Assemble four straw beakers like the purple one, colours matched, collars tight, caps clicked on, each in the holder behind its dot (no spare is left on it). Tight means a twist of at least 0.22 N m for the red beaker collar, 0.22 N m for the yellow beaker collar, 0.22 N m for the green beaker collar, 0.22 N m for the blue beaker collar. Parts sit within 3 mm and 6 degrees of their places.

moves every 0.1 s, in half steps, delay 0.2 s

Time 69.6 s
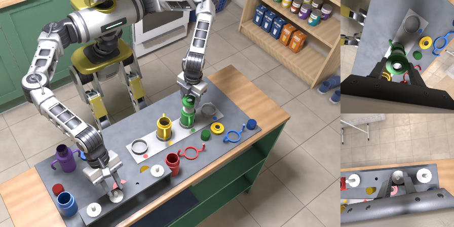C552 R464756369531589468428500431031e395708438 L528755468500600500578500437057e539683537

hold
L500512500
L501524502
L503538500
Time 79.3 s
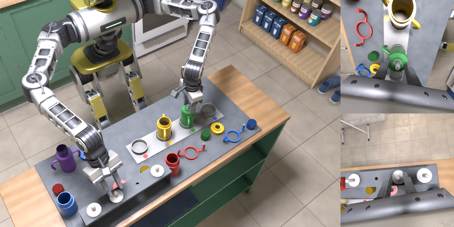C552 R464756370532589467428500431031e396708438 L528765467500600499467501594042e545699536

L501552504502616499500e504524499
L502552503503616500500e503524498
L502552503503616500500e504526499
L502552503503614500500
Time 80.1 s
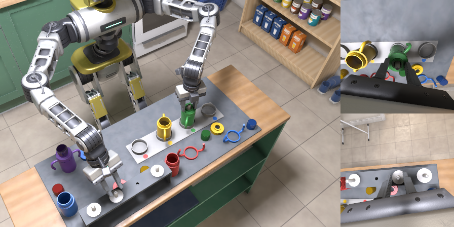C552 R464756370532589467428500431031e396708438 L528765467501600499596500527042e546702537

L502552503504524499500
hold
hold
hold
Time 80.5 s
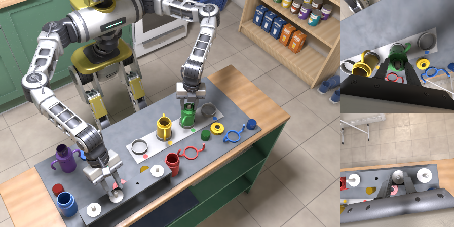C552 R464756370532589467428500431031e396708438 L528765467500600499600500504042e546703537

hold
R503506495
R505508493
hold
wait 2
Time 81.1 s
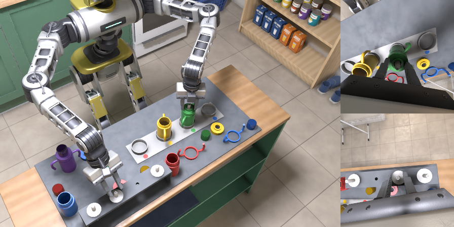C552 R464756369532589467428500431031e396708438 L528765467500600499600500503042e546703537

R505514496 L502536503
R506526495 L502522503
R505540496 L502502503
R502542499 L502480503
R500534500 L501446502
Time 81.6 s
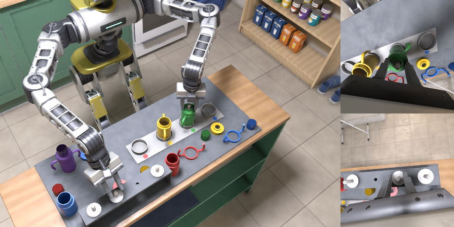C552 R465759369532589468428500431031e397709438 L528765467500600500600500502042e546703537

R500518500499502498469 L500428500500496500500
R500508500 L503446498500478500500
L507472492499456498500e492478496
L511490489499430498500e491482495
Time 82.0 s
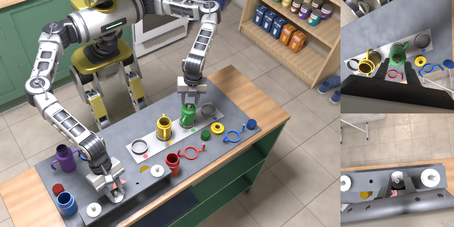C552 R465766369532589467428500431019e397712437 L528755468500600500600500503042e546699538

L514498486498408497500
L514502486498400497500
R500500500 L516502485496396498500
R500486500 L516502485496396498500
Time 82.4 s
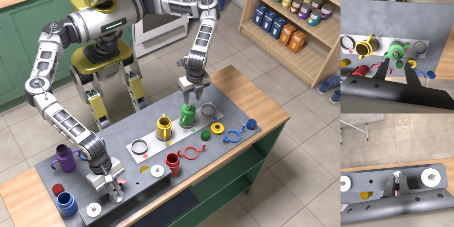C552 R465766369532589467427500431012e396712437 L530751466501600500590499543042e544695537

R500462500 L516500485496396498500
R500430500e504462502 L516500485493396498500e490488490
R501404502 L516502485493396498512
R501396502 L514500486493396498500
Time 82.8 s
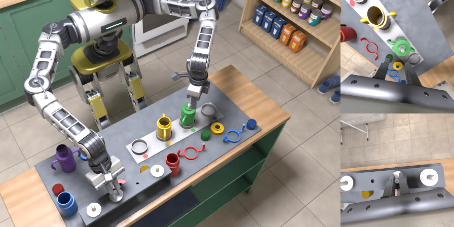C552 R465762369532589467427500431012e396711438 L534751463504600500524500597042e542694534

R504406505 L514500486492396499500
R515432529 L516500485492396499500
R528460555 L516502485492396499500
R542484582 L514502486490396497500
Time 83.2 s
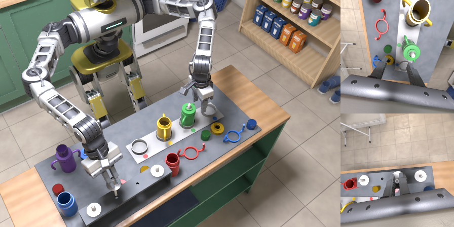C552 R465741369532589467427500431012e398701439 L537751459506600498447505585054e540693532

R556496606501498502500 L514502486489396499500e487490490
R560500618 L517500486489396499500
R561502623 L519498485487396500500
R561502623 L516500485487396500500
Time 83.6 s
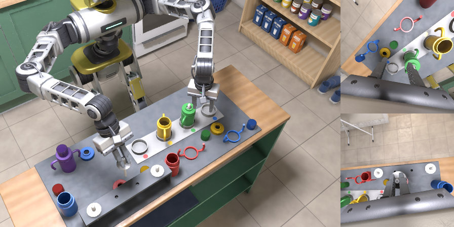C552 R474735387532589467428500431012e394696440 L541752456509600498403509521054e537692530

R563502621e535474508 L516506485488396501500
R561502620 L513524484487398500500
R561502620 L514546486487402500500
R561500620 L514574489488418501500
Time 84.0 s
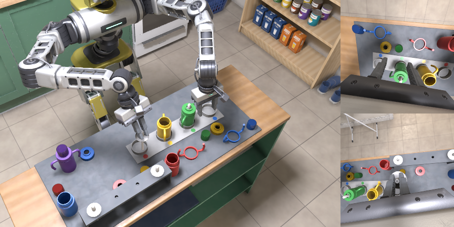C552 R486735411532589467428500431012e398692441 L544752453511599497412508453054e534692526

R559502614 L511592491490438500500
R546510591 L505592496494464499500
R532522564500500500500 L502578499497486500500
R517550535 L502548499
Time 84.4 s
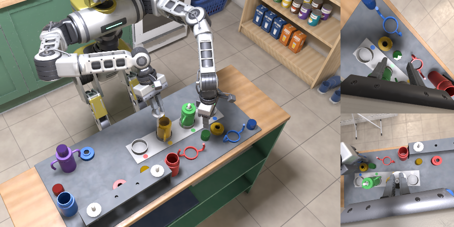C552 R500736440531589467428500431012e412687445 L547767450513599496466501406054e533699523

R507574512 L500522500
R501572502 L499508498
R499556498e503518495
R500532500
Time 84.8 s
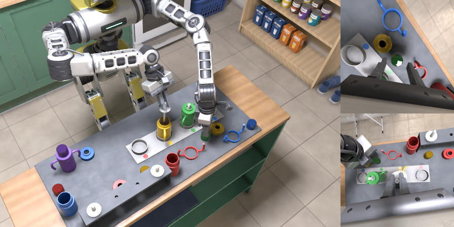C552 R505746449531589467428500431012e419690446 L548778450513599496472500404054e533705522

R500510500
hold
hold
hold
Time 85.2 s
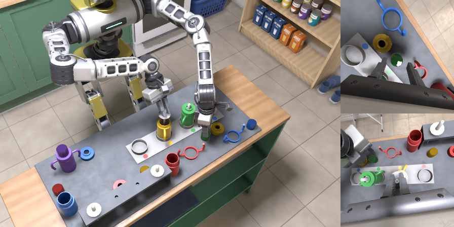C552 R505754449532589467428500431012e420693445 L548779450513599496472500404054e533705522

R500498500
R498496501
R497494502
R497496502
hold
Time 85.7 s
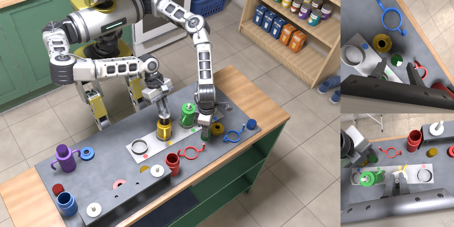C552 R504753450532589467428500431012e420693445 L548779450513599496472500404054e533705522

hold
R502512499 L500510500
R503526498 L500522500
R503538498 L498534501
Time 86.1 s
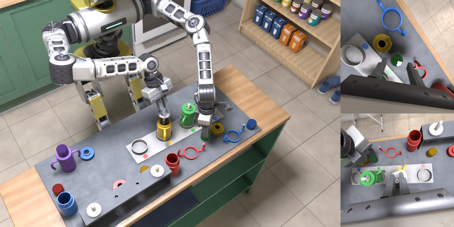C552 R504753450532589467428500431012e419692445 L548779450513599496472500404054e533705522

R502542496 L500538503
R500538497 L500528500
R500524500 L500514500500500500460
R500512503 L500504500500500500460
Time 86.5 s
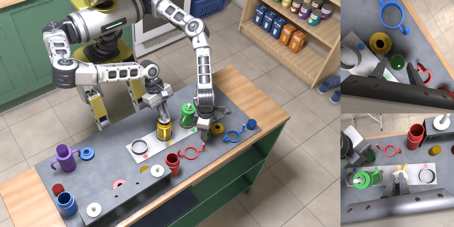C552 R505761449531589467428500431012e421696444 L548786450513599496472500404054e533709521

R500504500 L500502500500500500460
L500500500500500500490
R500500500500502500513 L500500500500500500490
L500500500500500500490
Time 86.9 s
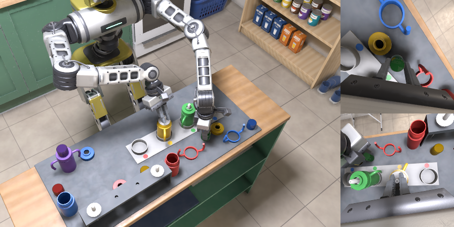C552 R505763449532589467428500431012e421698444 L548787450513599496472500404038e533710521

hold
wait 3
R500498500 L500498500
R500482500 L500482500
R499464498 L500460500
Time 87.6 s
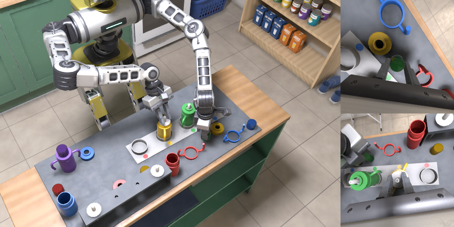C552 R505763449531589467427500431025e421698444 L548787450513599496472500404038e533710521

R496452495 L500430500
R490454490 L498406501
R468470469 L495394504e497436512
R442490446 L487394510
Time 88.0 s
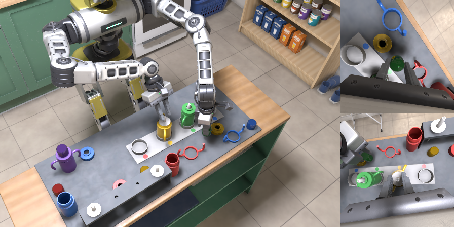C552 R504755448531589467427500431025e420695444 L548775450514599496472500404038e534705522

R419500424e408502481 L465402530
R408500412 L444416552
R403500409 L430444566
R403500409 L426476568
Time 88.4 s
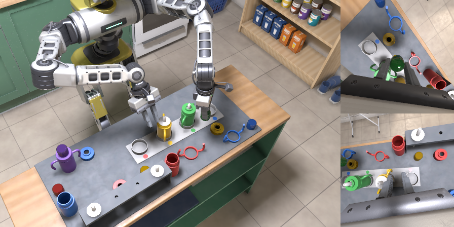C552 R490753435531589467427500431025e406694441 L542753455514599496472500404038e534690527

R401502407 L447498549
R401502407501500502540e409516513 L473508527
R403502406501500502540e420514518 L487520510
R403500406500500500528e431516519 L497526502
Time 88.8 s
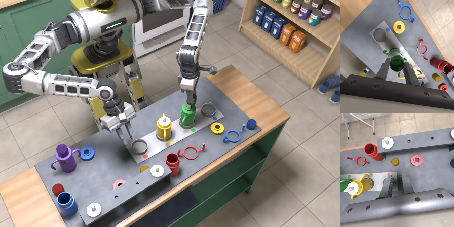C552 R469753414532589467427500431030e382698440 L529748467514599496472500404038e537679538

R401500407 L500520500
R403498409
R403498409
R404500407
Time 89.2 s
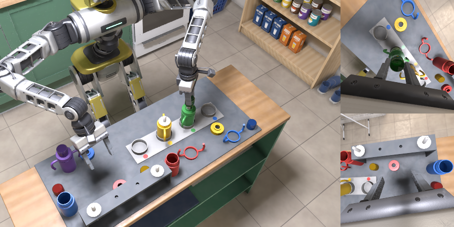C552 R447753393532589468427501431074e367702444 L528752468513599496472500404038e538680538

R408502412
R418506422
R441522445
R468540469
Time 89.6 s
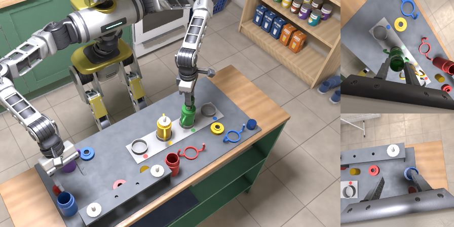C552 R427753373532589468427501431074e362706445 L528752468514599496472500404038e538680538

R487546487e503508498
R498540497
R500522500
R501510502
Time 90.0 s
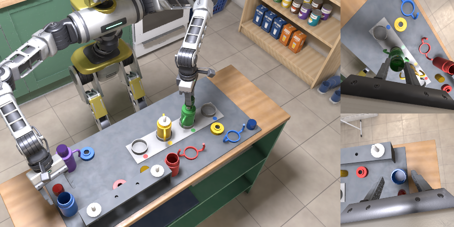C552 R420761367531589468428501431074e363708445 L528752468514599496472500404038e538680538

hold
hold
L498508501498500491500
L495516504495500484500
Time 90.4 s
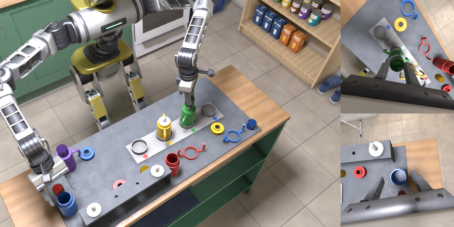C552 R420763367531589468428500431074e363709445 L528752468514599496472500404038e538680538

L492520503491500476500
L492520503492500473500
L494518502494500479500
L498512501496500488500
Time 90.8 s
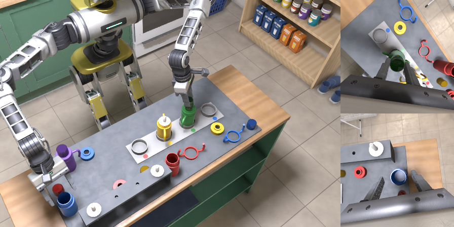C552 R420763367531589467428500431074e363709445 L527756468527596492472500404038e536678537

L504508499498500494500
R500500500 L508504497499500498500
R500510500 L508502497489500506500
R500522500 L505500496483502514500
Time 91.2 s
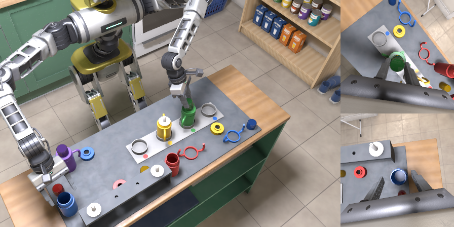C552 R420763367531589467428500431074e363709445 L527758468535593489472500404038e533677535

R502538499 L505502496500502523500
R502552499498500501500 L505506496519500528500
R500550497 L502508496521500524500
R500536500500500500460 L498506501515500516500
